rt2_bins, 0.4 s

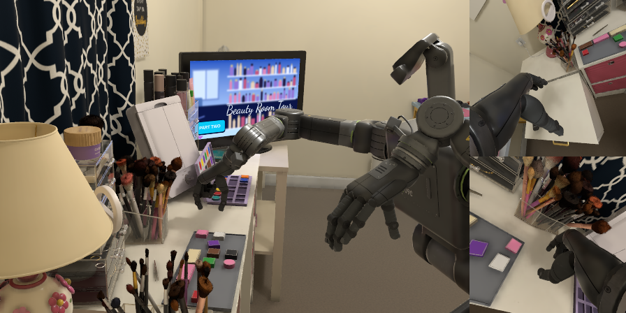R 592 -265 65, -1 0 -100, 92 -39 -1, 28, tips 15 17 124, 15 77 125, 6 43 75, -10 40 66, -22 39 60. L 444 307 228, 0 0 -100, -100 0 0, 96, tips 15 12 123, 21 -106 124, 4 -106 125, -13 -107 122, -28 -104 102. Camera 837 956 568, -24 -93 -28, -97 24 3

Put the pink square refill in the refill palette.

0 157 175 117 128 128 128 180 128 128 128 128 128 128 128 128 128 128 128 128 128 128 128 128 129 128 128 128 128 0 128 128 128 128 128 128 128 128 128 128 128 128 128 128 128
